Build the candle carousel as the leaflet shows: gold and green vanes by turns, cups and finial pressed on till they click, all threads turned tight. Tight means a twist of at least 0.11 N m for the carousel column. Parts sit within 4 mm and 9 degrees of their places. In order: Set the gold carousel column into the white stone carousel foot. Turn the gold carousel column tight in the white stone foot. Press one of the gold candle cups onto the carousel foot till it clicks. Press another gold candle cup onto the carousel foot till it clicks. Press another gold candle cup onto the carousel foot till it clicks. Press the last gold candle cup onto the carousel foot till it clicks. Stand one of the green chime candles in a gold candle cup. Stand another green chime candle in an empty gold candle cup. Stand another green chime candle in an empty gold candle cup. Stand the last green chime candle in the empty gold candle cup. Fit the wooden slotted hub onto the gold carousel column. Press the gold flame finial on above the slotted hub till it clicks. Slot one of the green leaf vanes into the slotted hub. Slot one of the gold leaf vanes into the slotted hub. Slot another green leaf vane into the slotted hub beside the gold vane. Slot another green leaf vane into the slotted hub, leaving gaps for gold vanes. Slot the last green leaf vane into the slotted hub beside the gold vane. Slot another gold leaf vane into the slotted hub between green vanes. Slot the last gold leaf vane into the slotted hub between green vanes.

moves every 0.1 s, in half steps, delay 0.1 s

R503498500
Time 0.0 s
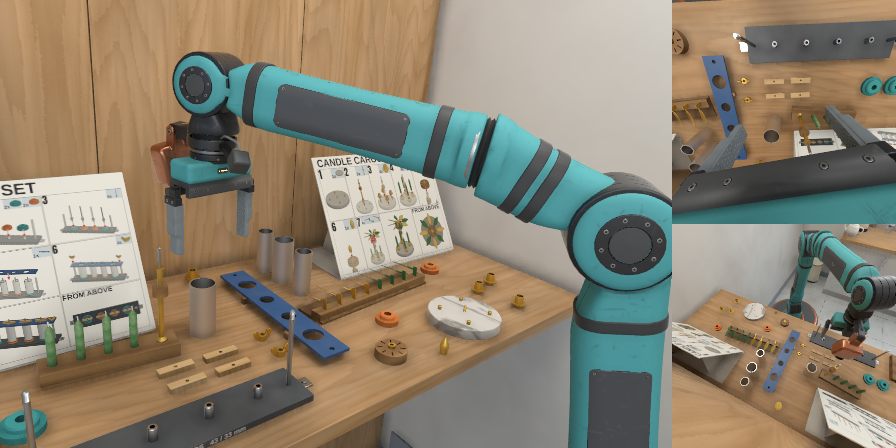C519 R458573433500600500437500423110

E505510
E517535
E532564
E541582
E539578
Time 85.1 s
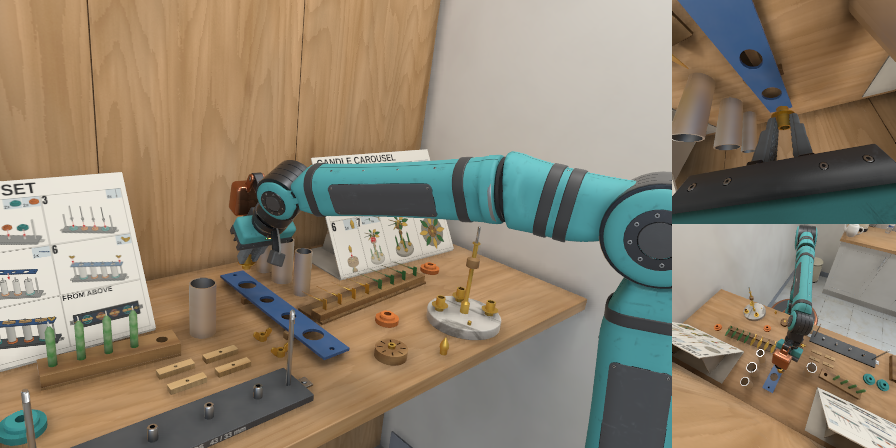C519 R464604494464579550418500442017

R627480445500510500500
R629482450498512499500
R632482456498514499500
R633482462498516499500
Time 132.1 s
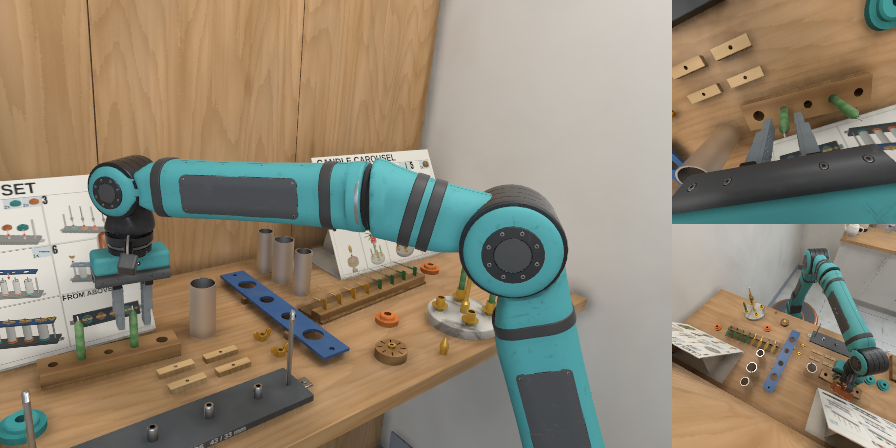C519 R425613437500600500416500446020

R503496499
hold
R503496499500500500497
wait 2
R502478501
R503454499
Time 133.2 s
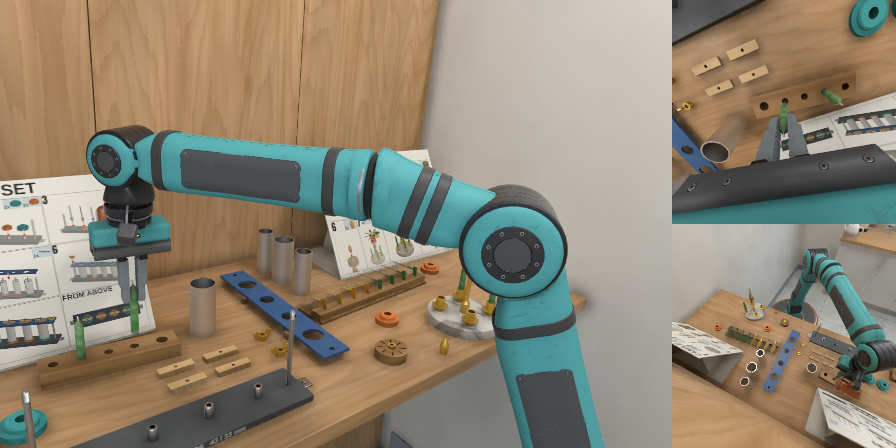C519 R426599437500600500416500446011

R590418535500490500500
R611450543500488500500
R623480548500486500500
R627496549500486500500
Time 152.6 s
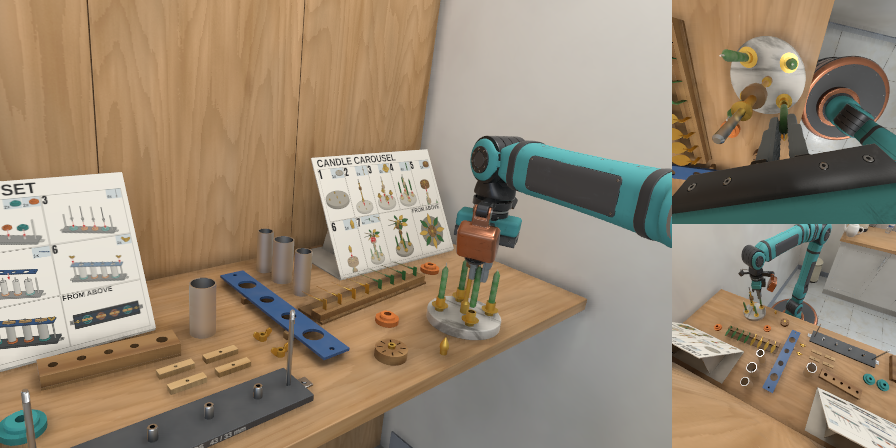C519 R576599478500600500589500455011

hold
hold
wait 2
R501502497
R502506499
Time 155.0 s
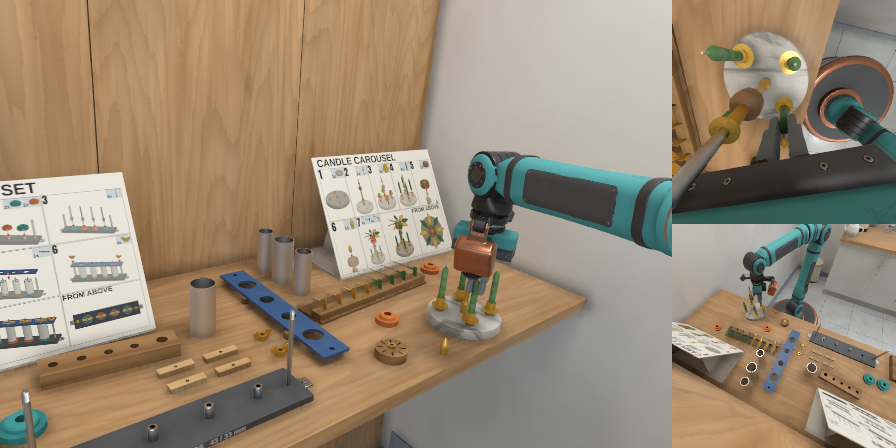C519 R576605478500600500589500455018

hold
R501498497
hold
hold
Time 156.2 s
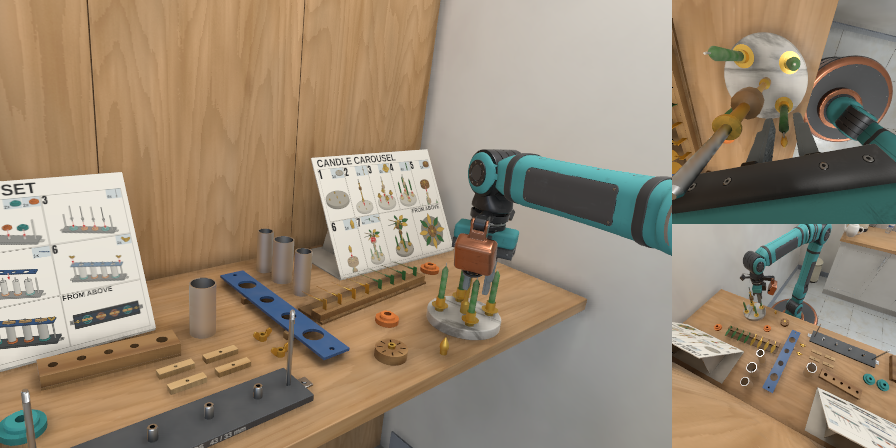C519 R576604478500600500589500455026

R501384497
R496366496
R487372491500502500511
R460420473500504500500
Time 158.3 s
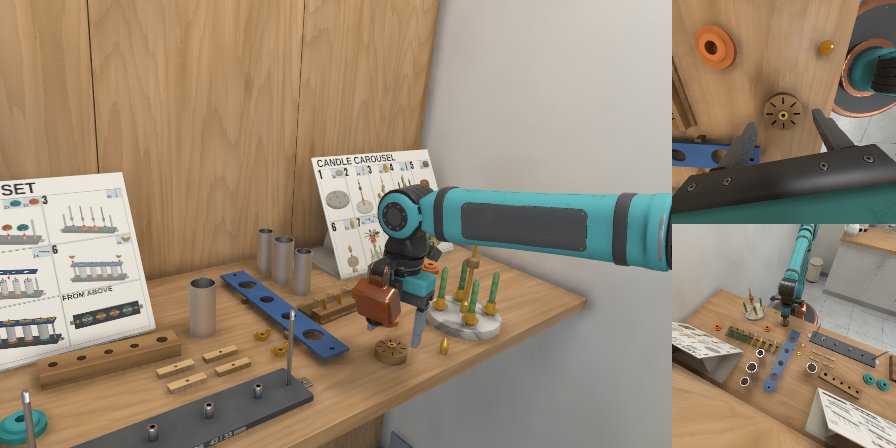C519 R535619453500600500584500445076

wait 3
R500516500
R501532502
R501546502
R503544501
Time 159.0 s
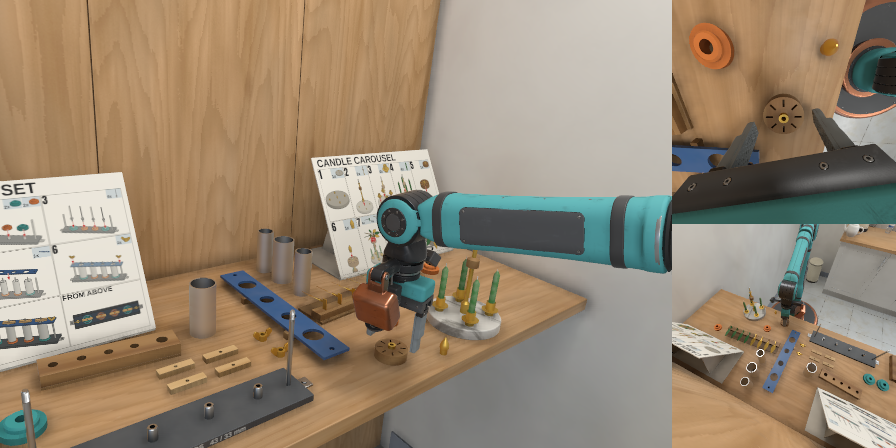C519 R534622453500600500584500445076

R502530499
R502514499
hold
hold
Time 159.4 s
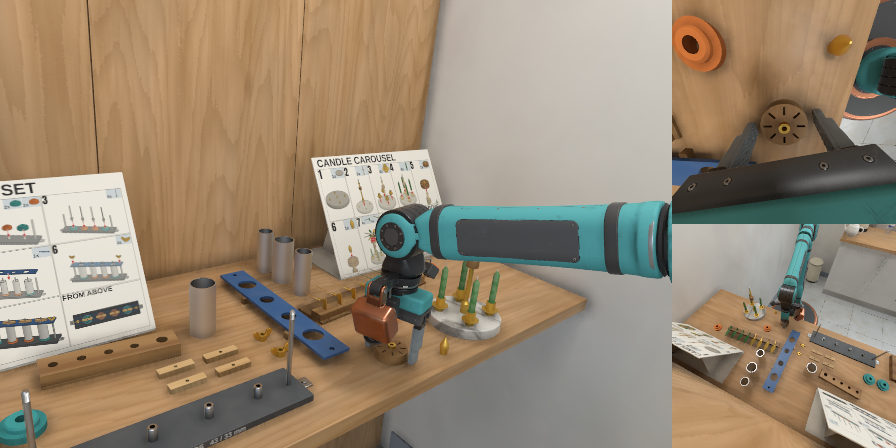C519 R535627453500600500584500445076

R502498499500502500460
R502498499500502500460
R502498499500500500460
R502498499500500500490
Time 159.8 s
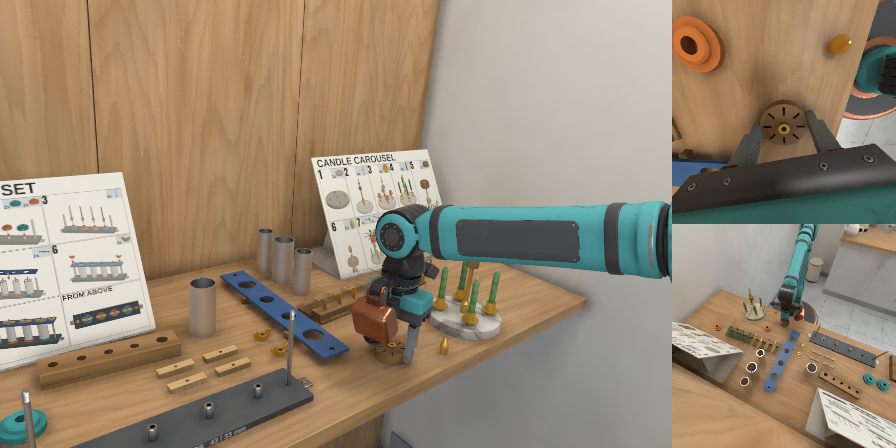C519 R535627453500600500583500445058

R501498497500500500490
R501498497500500500490
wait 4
R502480499
R502458499
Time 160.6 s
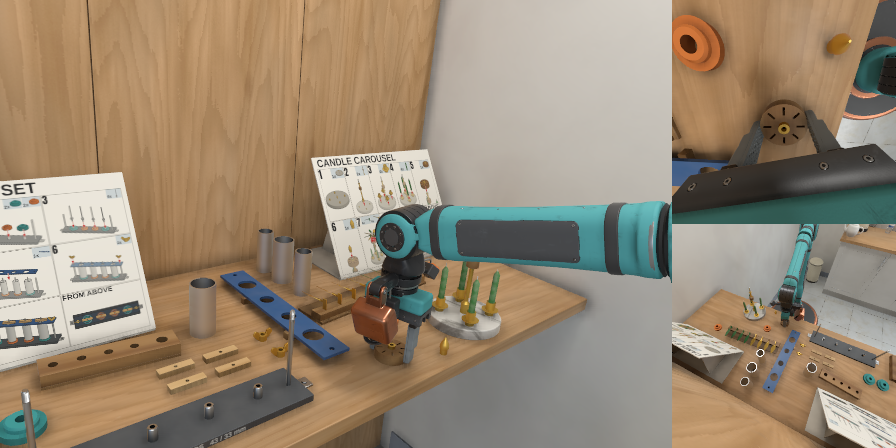C519 R535627453500600500584500445058

R502422499
R503394501
R509376506500504500500
R517374515500510500500
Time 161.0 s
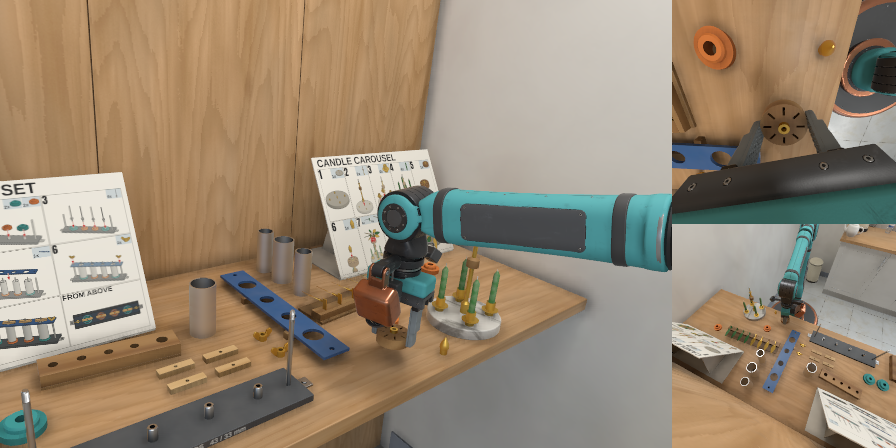C519 R535617453500600500584500445058

R533380528500518500500
R547390543500526500500
R563404556500534500500
R572416565502540499500
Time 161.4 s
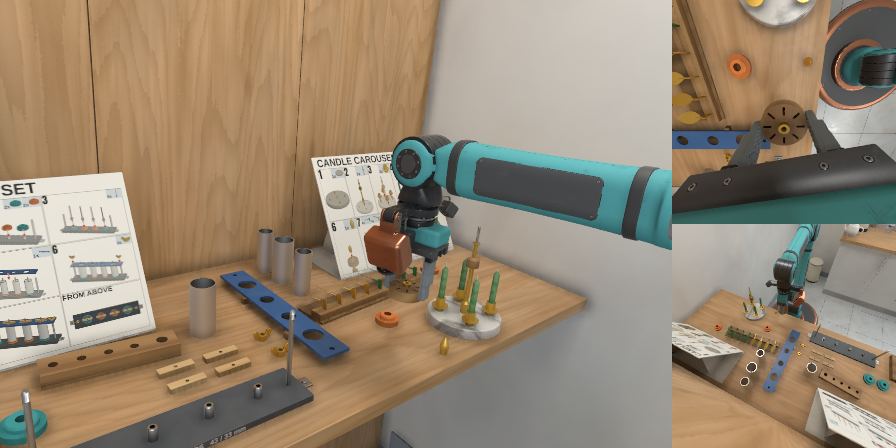C519 R539596457499600500578500438058

R579426569501544499500
R581430572501544499500
R583432572501544498500
R583434573501544498500
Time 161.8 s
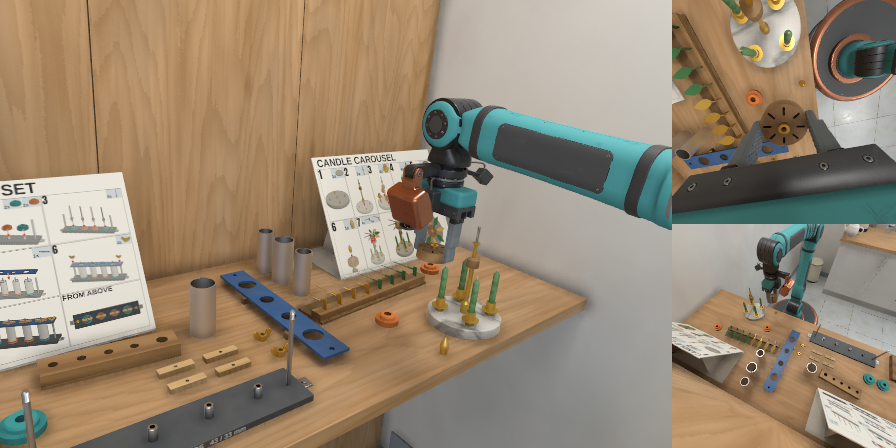C519 R552582469499600500561500420058

R582434571501546498500
R580436573501546498500
R579452571501544498500
R575474566501540498500
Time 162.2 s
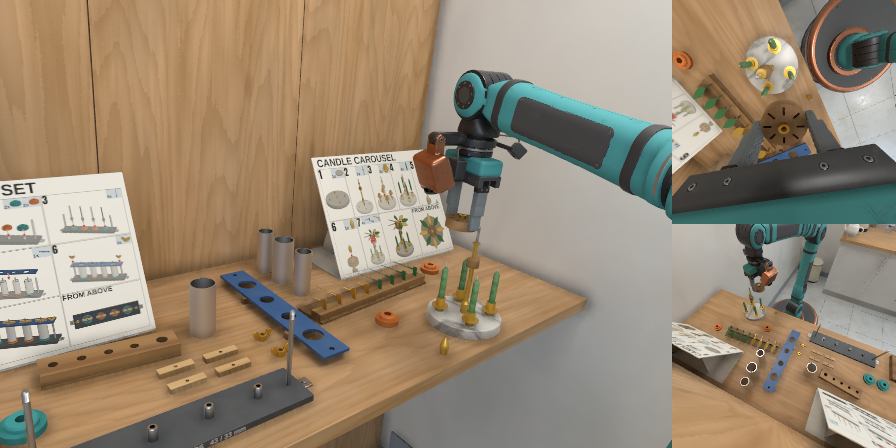C519 R566570482499600500537500407058

R554508547501528498500
R531528525501516498500
R511530506
hold
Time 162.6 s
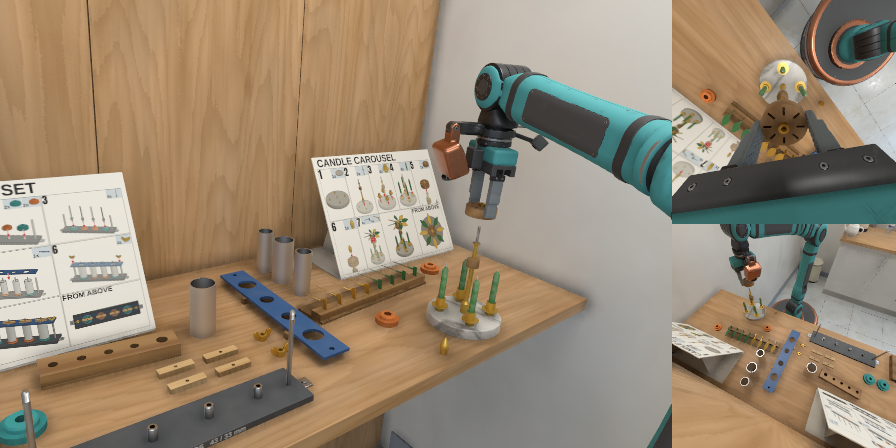C519 R576569491500600500519500402058

hold
hold
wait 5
R502500498
R502504500
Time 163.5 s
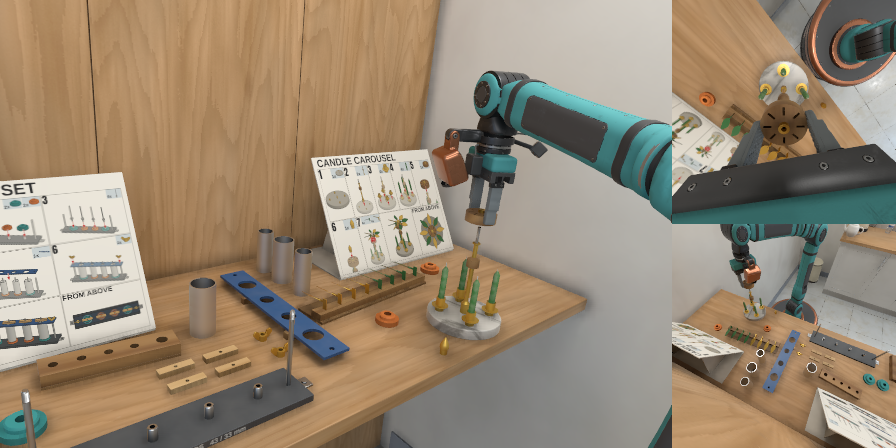C519 R576572491500600500518500402058

R502506500
R502508500
R502508498
R500506498
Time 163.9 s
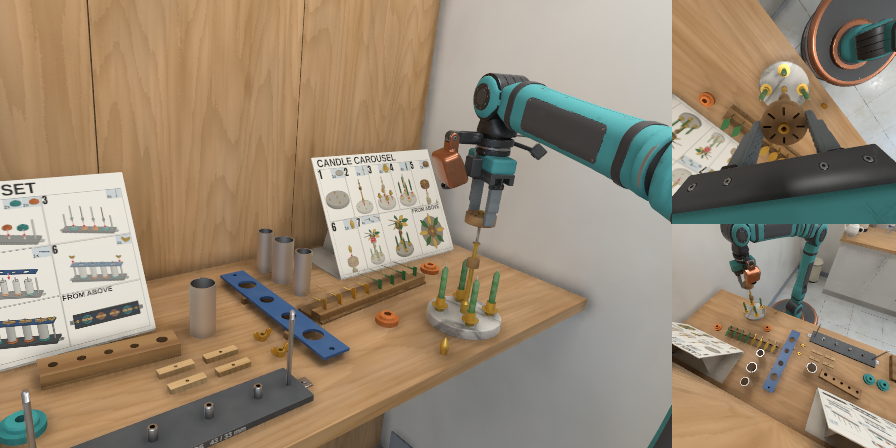C519 R576573491500600500518500402058

R501506496
R500508498
R500510498
R500512498
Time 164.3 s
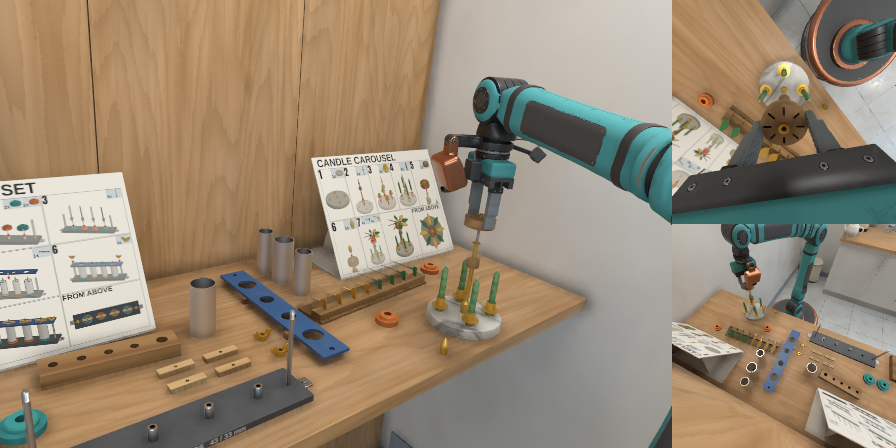C519 R576575491500600500518500402058

R500512498
R500512498
R500510498
R500510498
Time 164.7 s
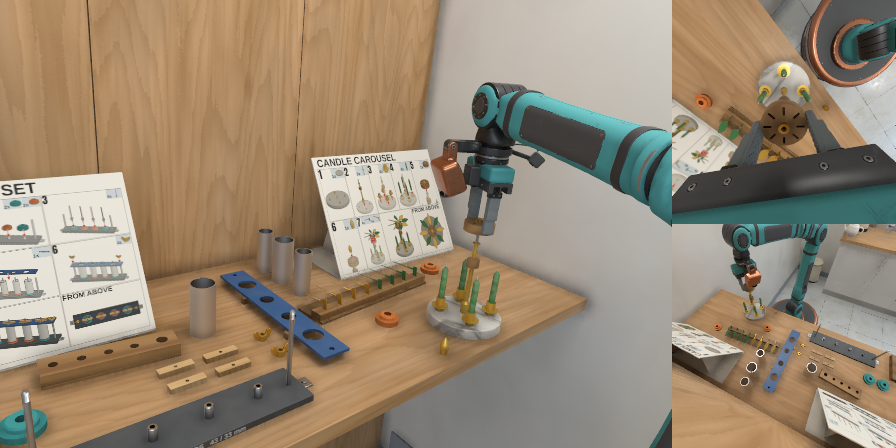C519 R576577491500600500518500402058

R502512498
R502512498
R500512498
R500510498
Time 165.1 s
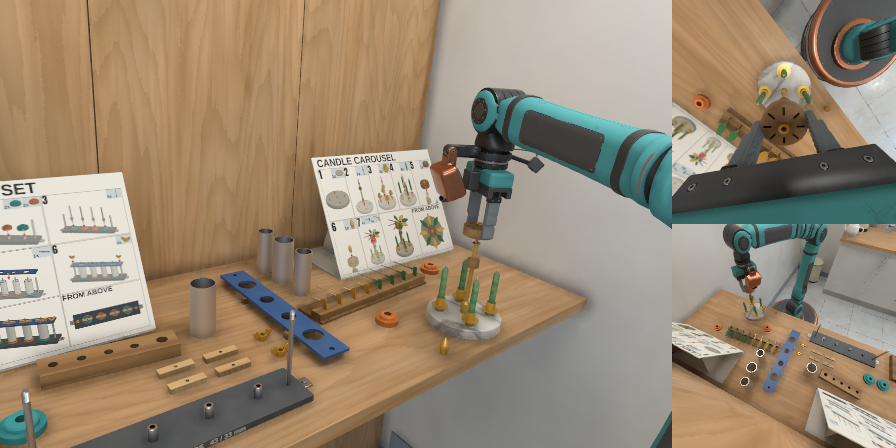C519 R576579491500600500518500402058

R500510498
R500512498
R500512498
R500510498
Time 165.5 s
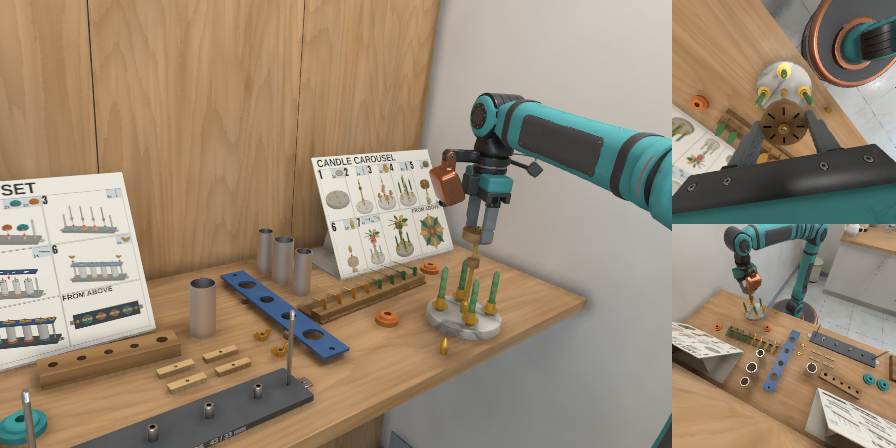C519 R576582491500600500518500402058

hold
hold
hold
R500498498500500500512
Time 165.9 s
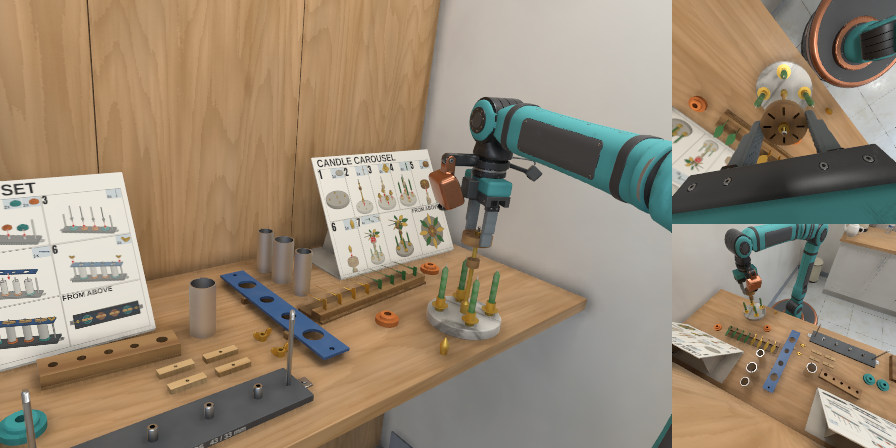C519 R576583491500600500518500402058

hold
hold
R502498498
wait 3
R500480498
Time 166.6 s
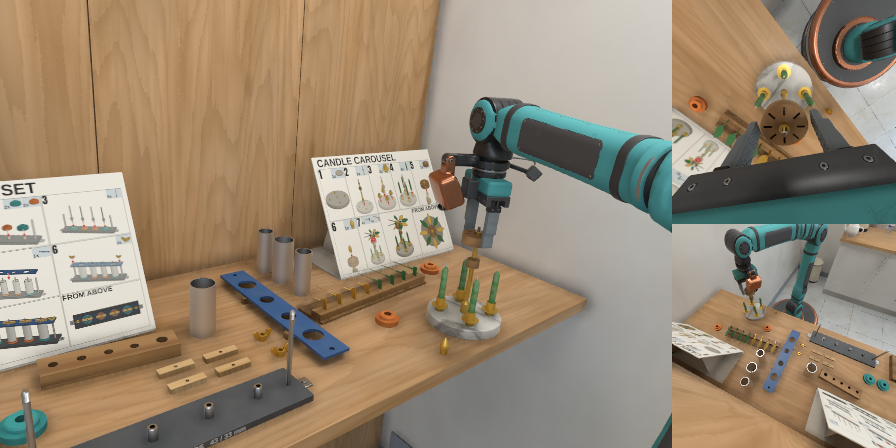C519 R576583491500600500518500402070

R500456498
R500420498
R501392496
R499374494
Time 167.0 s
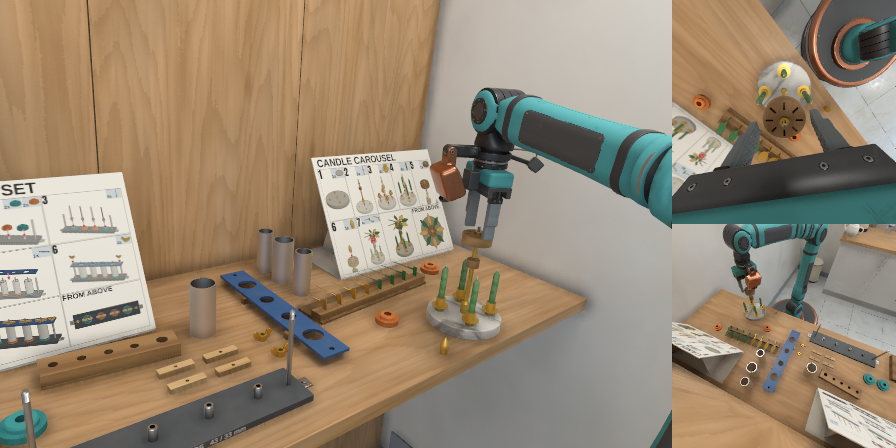C519 R576577491500600500518500402070

R496378487500496500491
R484434465500492500500
R472502442500486500487
R468564428500484500500
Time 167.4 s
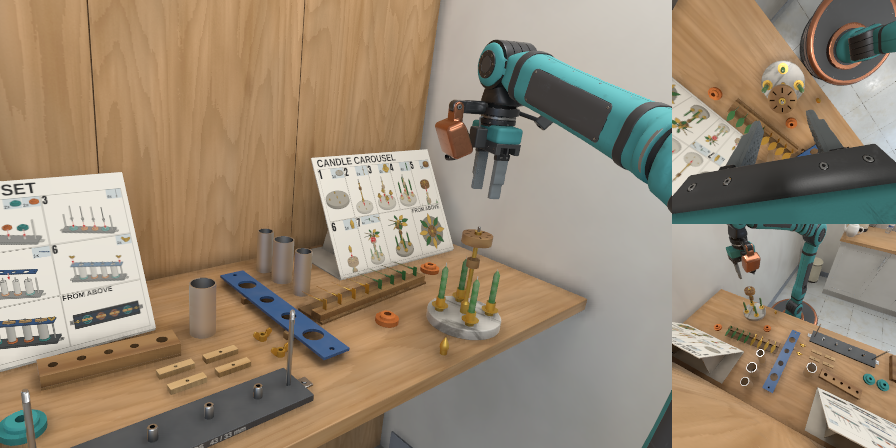C519 R575558490500600500520500402061

R466596431500484500494
R469610436500484502500
R470614437499484502495
R471612437499484502500
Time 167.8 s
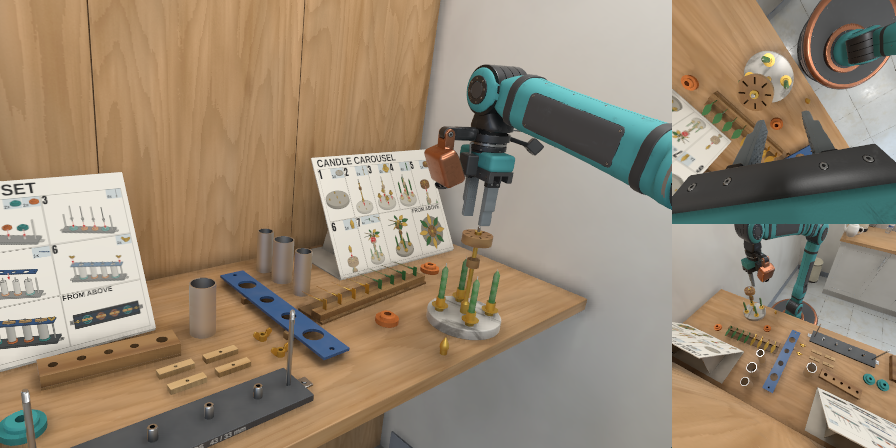C519 R569572478501600500529500404049

R472610438500486500494
R471610439500486500500
R472612440500486500496
R474616446499486502500
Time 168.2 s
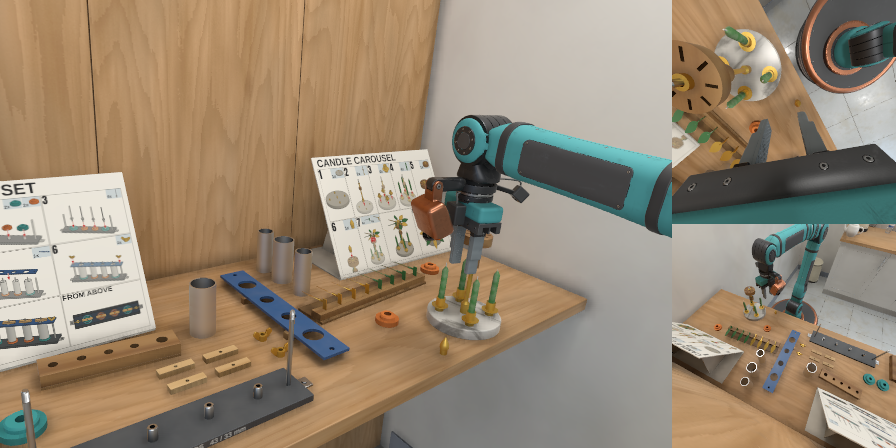C519 R564592467501600500538500407038

R481614454499490502500
R487596470499494502500
R494572484
R498540495
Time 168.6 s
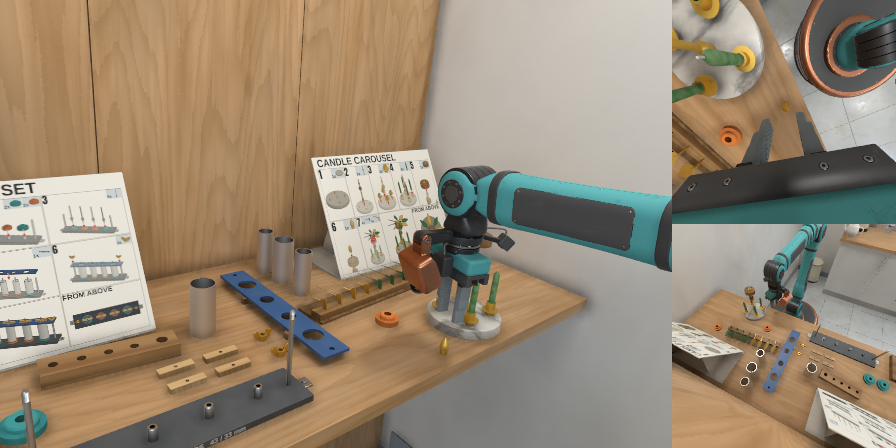C519 R560612459501600500544500410034

hold
hold
hold
hold
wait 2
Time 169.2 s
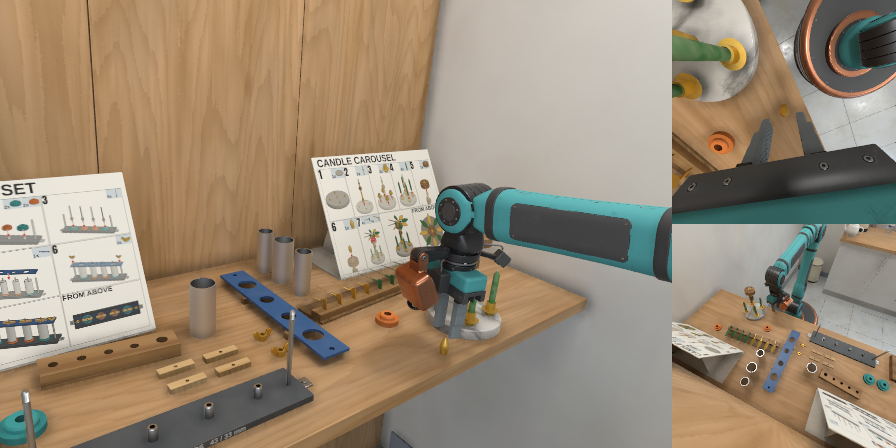C519 R559617459500600500544500410034

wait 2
R504518497
R505538498500498500500
R505554498
R503554499
R501538498
